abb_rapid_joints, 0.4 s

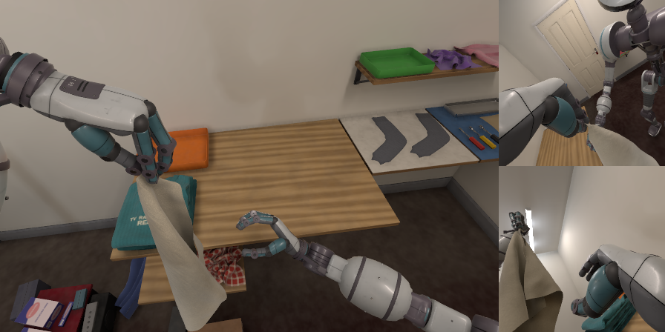R joints 17 28 -25 99 -2 34 90, 608 -56 971, 27 96 9, 71 -26 65, 56, tips 21 20 153, 30 96 155, 6 96 154. L joints 95 36 -41 96 124 -102 -41, 574 97 1382, -7 -16 -98, 42 89 -17, 0, tips 17 -48 154, 30 -56 153, 11 -62 154. Torso joints 525. Base. Camera 249 92 1660, 63 -32 -71, -51 -86 -6
T_ROB_R: MoveAbsJ [17.2,27.8,-24.9,99.3,-2.0,33.8,90.1], vmax, fine, tool0;
T_ROB_R: g_MoveTo 56.1;
T_ROB_R: Set_thumb [21.0,19.6,153.2];
T_ROB_R: Set_index [30.0,96.2,154.6];
T_ROB_R: Set_middle [6.0,96.1,154.5];
T_ROB_L: MoveAbsJ [95.1,35.6,-41.5,96.4,124.4,-101.5,-41.5], vmax, fine, tool0;
T_ROB_L: g_MoveTo 0.0;
T_ROB_L: Set_thumb [17.0,-48.0,153.7];
T_ROB_L: Set_index [29.7,-56.0,152.6];
T_ROB_L: Set_middle [10.9,-62.2,154.3];
Set_torso [525.2];
Set_base [0.0,0.0,0.0];

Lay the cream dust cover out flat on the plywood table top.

T_ROB_R: MoveAbsJ [18.2,21.8,-23.2,92.9,-3.1,48.1,83.5], vmax, fine, tool0;
T_ROB_R: g_MoveTo 56.6;
T_ROB_R: Set_thumb [21.2,19.2,153.2];
T_ROB_R: Set_index [30.0,96.5,154.5];
T_ROB_R: Set_middle [6.0,96.2,154.4];
T_ROB_L: MoveAbsJ [97.0,34.8,-41.0,94.9,125.2,-102.7,-40.4], vmax, fine, tool0;
T_ROB_L: g_MoveTo 0.5;
T_ROB_L: Set_thumb [26.2,-89.2,134.1];
T_ROB_L: Set_index [28.0,-35.2,141.6];
T_ROB_L: Set_middle [7.1,-48.2,146.7];
Set_base [0.1,0.0,0.0];
